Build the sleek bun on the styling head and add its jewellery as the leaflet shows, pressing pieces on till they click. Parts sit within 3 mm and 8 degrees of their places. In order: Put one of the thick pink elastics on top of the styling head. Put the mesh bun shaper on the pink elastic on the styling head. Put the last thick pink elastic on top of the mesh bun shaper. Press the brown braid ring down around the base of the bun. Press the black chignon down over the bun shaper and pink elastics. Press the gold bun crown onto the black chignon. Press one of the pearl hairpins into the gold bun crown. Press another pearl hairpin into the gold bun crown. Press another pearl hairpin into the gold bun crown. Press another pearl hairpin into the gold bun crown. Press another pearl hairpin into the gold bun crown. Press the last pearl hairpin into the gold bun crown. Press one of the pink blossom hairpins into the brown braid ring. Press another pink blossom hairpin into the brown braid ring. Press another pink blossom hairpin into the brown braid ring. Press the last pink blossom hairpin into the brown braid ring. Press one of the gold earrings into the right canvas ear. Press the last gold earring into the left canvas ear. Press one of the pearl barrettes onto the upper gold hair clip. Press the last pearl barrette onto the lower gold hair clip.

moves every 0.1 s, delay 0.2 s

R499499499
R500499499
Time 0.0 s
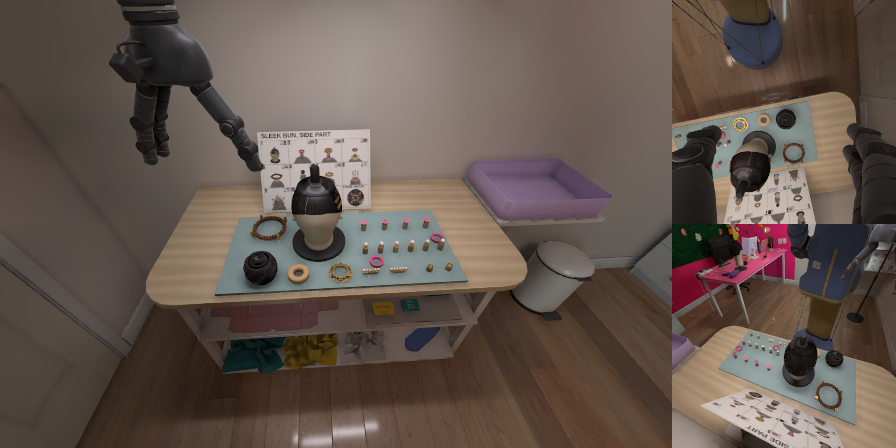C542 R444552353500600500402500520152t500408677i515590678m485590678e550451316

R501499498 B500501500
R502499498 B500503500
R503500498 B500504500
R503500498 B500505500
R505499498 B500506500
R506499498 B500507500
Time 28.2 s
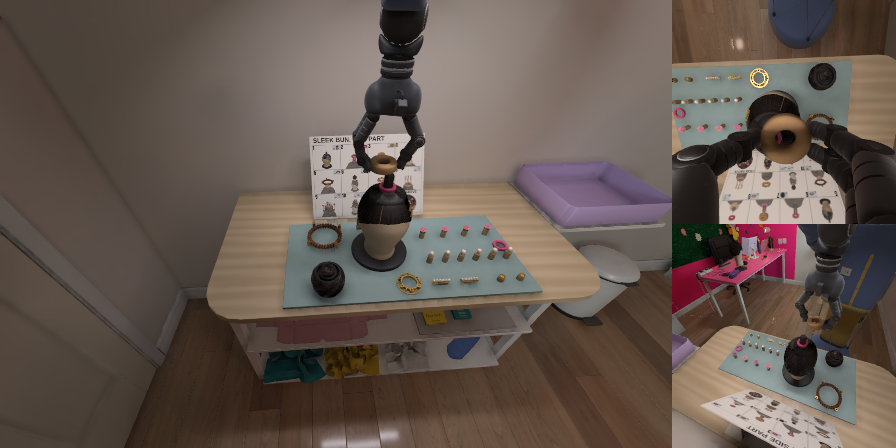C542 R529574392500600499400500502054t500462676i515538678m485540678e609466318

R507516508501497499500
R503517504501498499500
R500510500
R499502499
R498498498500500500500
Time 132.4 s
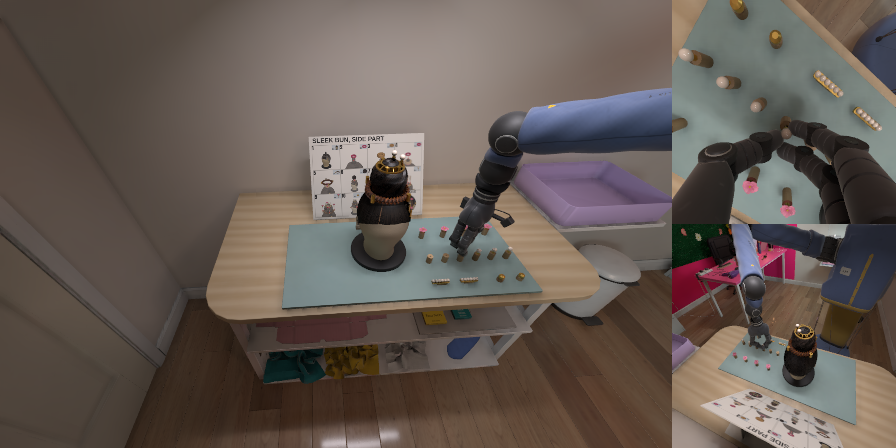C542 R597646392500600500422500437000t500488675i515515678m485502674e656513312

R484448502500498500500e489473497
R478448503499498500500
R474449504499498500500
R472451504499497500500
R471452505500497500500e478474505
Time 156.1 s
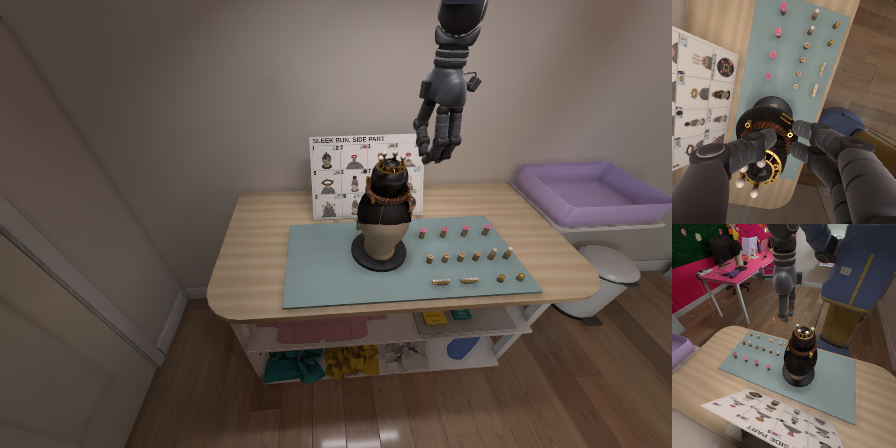C542 R558574397500600496528496404018t500479676i515520678m485519678e618462308

R540537494501488500500
R540537494501488500500e535531498
R539536495501488500500e536534498
R540537495501487500500e533531496
R539536495501488499500e532532495
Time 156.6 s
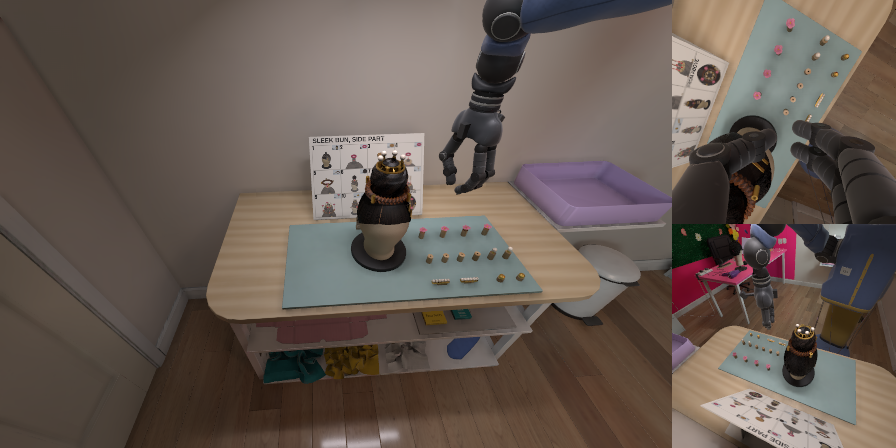C542 R580593395499600497549498413018t500479676i515520678m485520678e636475306

R539537494502488499500e533537495
R540537494501489500500
R539537495501489500500e529535492
R537537495501490499500e528538493
R534539495501491499500
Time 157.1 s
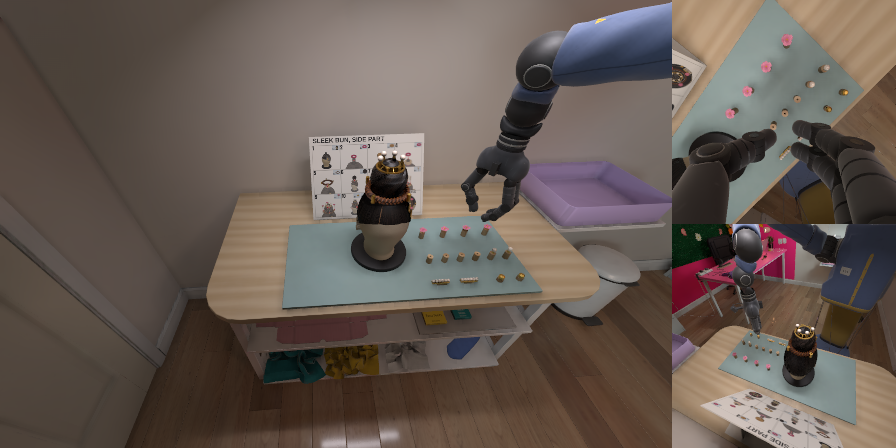C542 R601614392499600498567499426018t500479676i515520678m485520678e653492303

R529538496501492500500e521534495
R522535497501493500500e519536496
R515532497501495499500e514531499
R507526498501496499500e507519501
R502520499
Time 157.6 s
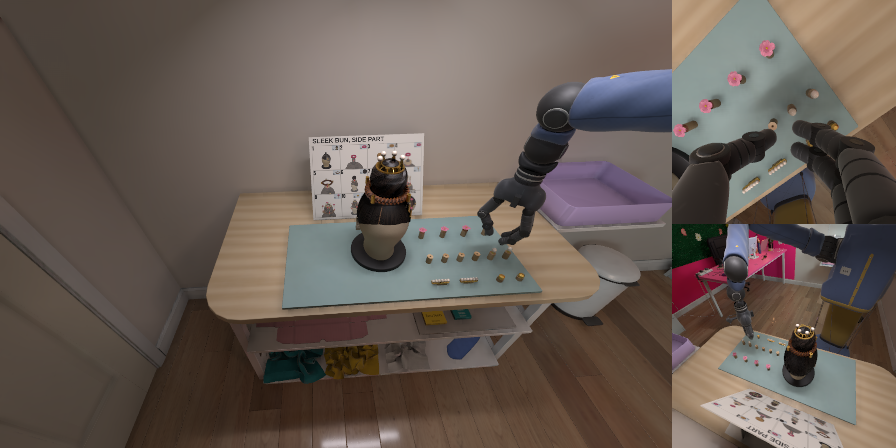C542 R619636390499600499579500438018t500479676i515520678m485520678e666512299

R500511499
hold
hold
hold
hold
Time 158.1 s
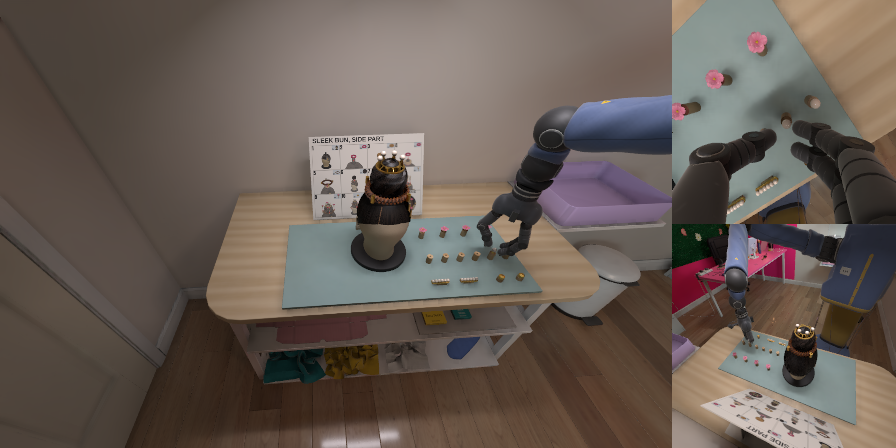C542 R620644390500600500580500440018t500479676i515520678m485520678e666515300

R499502500501499500500e502509501
R500506501e504514501
R501509501e505519502
R501508501500500500500e504516502
R500509499e502513503
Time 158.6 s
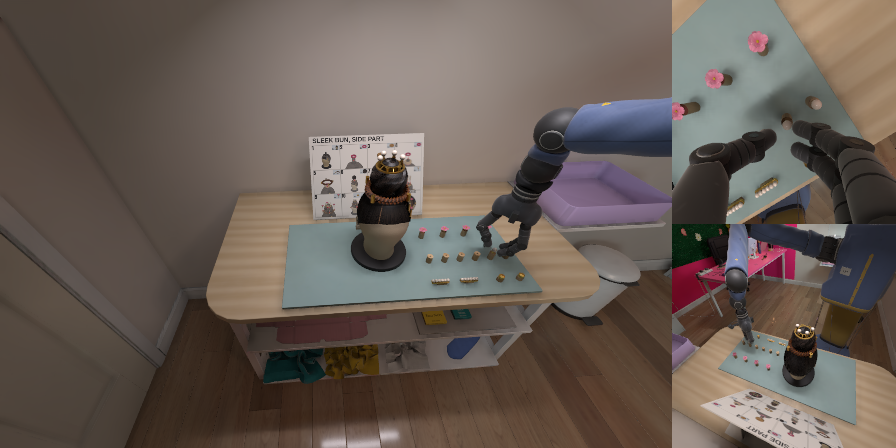C542 R621645390500600500581500441018t500479676i515520678m485520678e667517300

R499507499e501508502
Re500506502
hold
hold
hold
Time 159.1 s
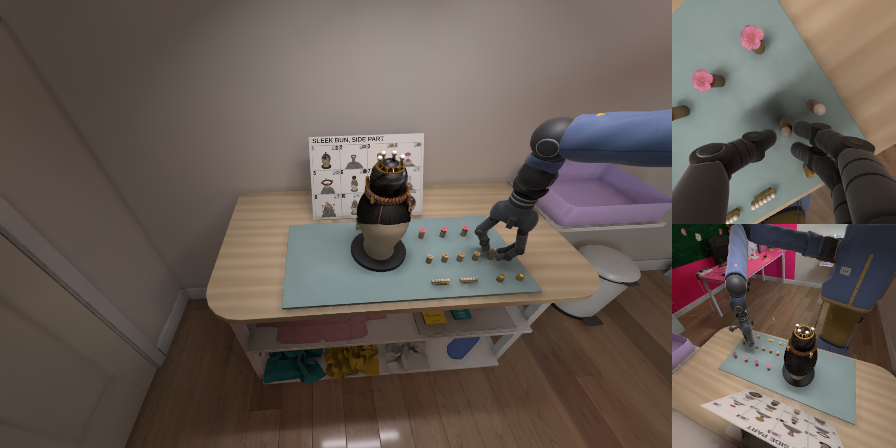C542 R621650391500600500581500441018t500479676i515520678m485520678e668522301

Rt500504500i500495500m500496500
Rt500505500
Ri500494500m500495500
Rt500505500i500494500m500495500
Rt500505500i500499499m500495500
Rt500499500i500500499m500495500
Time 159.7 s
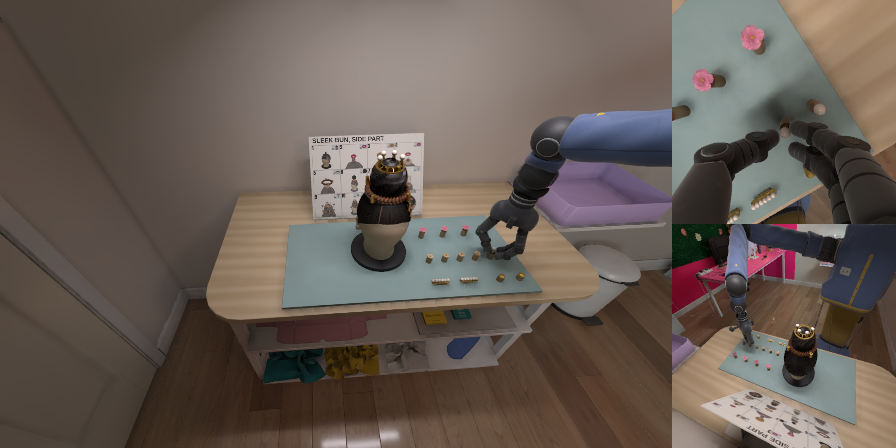C542 R621650391500600500581500441010t500483676i515516679m485516678e668522301

Rt500499500m500495500
Rm500495500
Rt500505499i500497499m500499499
Rt500509497i500493498m500497498
hold
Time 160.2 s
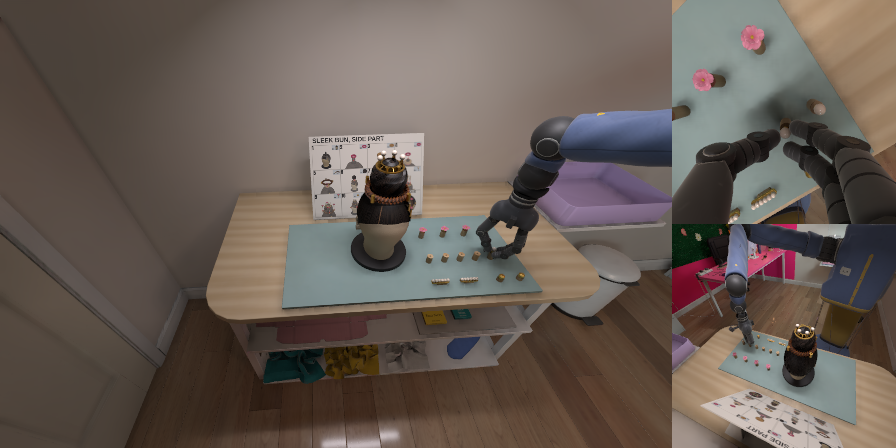C542 R621650391500600500581500441005t500484677i515516678m485508678e668522301

Ri500492498
Ri500491497m500498499
hold
Rt500506498
R498497499i500490497m500499500
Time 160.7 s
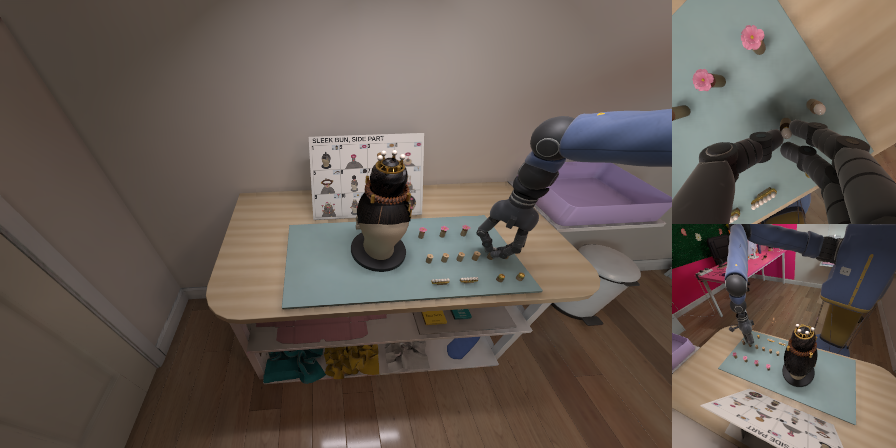C542 R621650391500600500581500441000t500488676i515516679m485506676e668522301

R498488499t500507497i500490496
R498476500i500489496m500498500
R495464500
R491457500
R482452500500499500500t500508497i500489496m500499499
R473452501t500509496i500487495m500498499e487475505
